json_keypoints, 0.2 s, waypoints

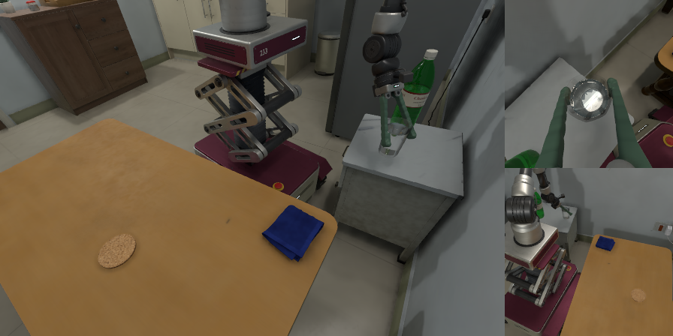R 574 68 116, 53 -26 -80, -44 -90 0, 75. Camera 674 -610 554, -54 49 -68, 72 69 -8
{"arm": {"points": [510.0, 99.5, 212.5, 594.6, 110.7, 115.8, 553.2, 25.6, 116.0]}}

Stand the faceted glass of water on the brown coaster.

{"arm": {"points": [511.8, 57.4, 213.7, 594.6, 57.2, 116.9, 550.8, -16.0, 117.2]}}
